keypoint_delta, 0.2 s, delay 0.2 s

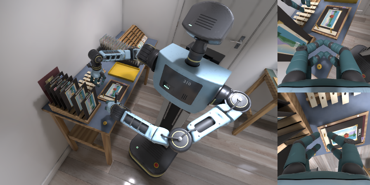R -211 718 721, -2 100 0, 58 1 81, 16, tips 19 -16 131, 19 16 131, -19 17 131, -19 -16 131. L -94 728 546, -26 66 71, 96 23 14, 0, tips 19 6 130, 19 -7 131, -19 -6 130, -19 7 130. Base. Camera 1667, 8 73 67, 99 -11 0

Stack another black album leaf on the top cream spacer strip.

R409389529481499509509501492t500500500i500500500m500499500r500499500 L500500500t500498499i500504499m500504499r500496499 B500500500
